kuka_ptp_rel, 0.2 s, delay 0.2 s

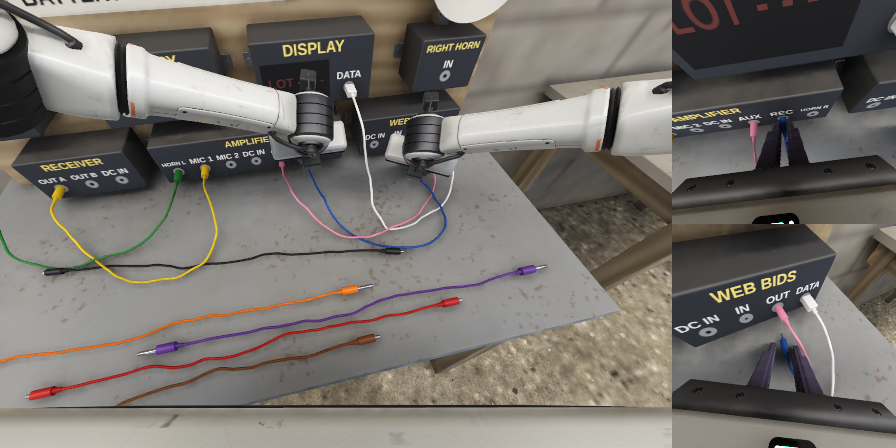R joints 94 24 -120 84 -128 62 -78, 653 -199 17, 60 -24 -77, -38 -93 0, 30. L joints 100 9 -120 83 -120 63 -80, 642 67 61, 63 13 -77, 21 -98 0, 11. Torso joints 319. Base. Head 0 54. Camera 144 0 479, 59 0 -81, 0 -100 0

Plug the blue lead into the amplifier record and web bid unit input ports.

R: GRIP(0.0)
L: PTP_REL {A1 -0.02, A2 -0.02, A3 0.00, A4 -0.05, A5 0.02, A6 -0.01, A7 -0.03}
L: GRIP(0.5)
